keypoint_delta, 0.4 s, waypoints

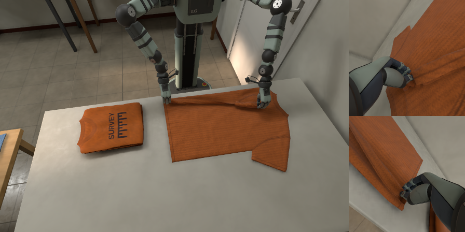R -49 888 675, 1 100 -1, 16 -2 -99, 0, tips 14 36 102, 18 48 105, 4 48 105, -11 43 102. L 466 878 628, -1 100 0, -17 0 99, 0, tips 14 -37 102, 18 -50 105, 4 -46 104, -10 -43 103. Base. Camera 1701, -1 84 54, 100 2 0

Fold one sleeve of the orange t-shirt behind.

R501502497498500503498500503t504532479i498476488m501489495r500500500 L502509493499501500499501500t504468479i498525488m500509495r500500500 B500500500
